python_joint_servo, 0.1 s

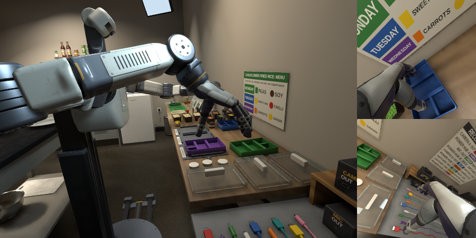R joints 63 97 -49 126 -104 71 -136, 440 -420 231, 0 0 -100, 98 -18 0, 96, tips 15 -12 123, 21 106 124, 4 106 125, -13 107 122, -28 104 102. L joints 68 34 -66 69 50 -62 35, 732 242 63, -1 0 -100, -100 0 1, 82, tips 15 2 124, 21 -96 125, 4 -95 125, -12 -96 122, -28 -97 106. Torso joints 687. Base. Camera 289 -864 400, 9 96 -27, 99 -11 -7
right.servo_j([1.097, 1.686, -0.859, 2.201, -1.821, 1.245, -2.378])
right.gripper.move(0.096)
right.move_thumb(0.015, -0.012, 0.123)
right.move_index(0.021, 0.106, 0.124)
right.move_middle(0.004, 0.106, 0.125)
right.move_ring(-0.013, 0.107, 0.122)
right.move_little(-0.028, 0.104, 0.102)
left.servo_j([1.190, 0.602, -1.158, 1.206, 0.869, -1.083, 0.605])
left.gripper.move(0.082)
left.move_thumb(0.015, 0.002, 0.124)
left.move_index(0.021, -0.096, 0.125)
left.move_middle(0.004, -0.095, 0.125)
left.move_ring(-0.012, -0.096, 0.122)
left.move_little(-0.028, -0.097, 0.106)
torso.move(0.687)
base.move(0.000, 0.000, 0.000)

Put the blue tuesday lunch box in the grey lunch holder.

left.servo_j([1.187, 0.597, -1.157, 1.180, 0.868, -1.064, 0.589])
left.move_index(0.021, -0.095, 0.125)
left.move_middle(0.004, -0.096, 0.125)
left.move_little(-0.028, -0.096, 0.106)
